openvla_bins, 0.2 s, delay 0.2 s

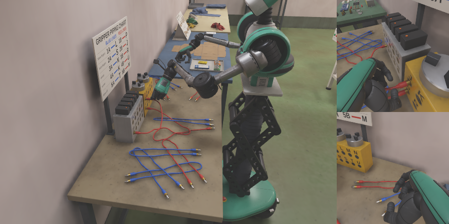R 101 -334 1753, -7 100 3, -99 -7 12, 13, tips 17 27 107, 17 66 108, 6 43 74, -10 40 66, -22 39 60. L -94 -82 1456, -48 66 58, 20 -56 80, 9, tips 18 -30 106, 18 -64 108, 6 -44 74, -10 -40 66, -21 -39 60. Base. Camera 818, 0 -85 -53

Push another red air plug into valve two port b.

128 128 128 128 128 128 34 128 128 128 128 128 128 128 128 128 128 128 128 128 128 128 148 128 119 129 165 153 35 128 128 128 128 128 128 128 128 128 128 128 128 128 128 128 128 128 128
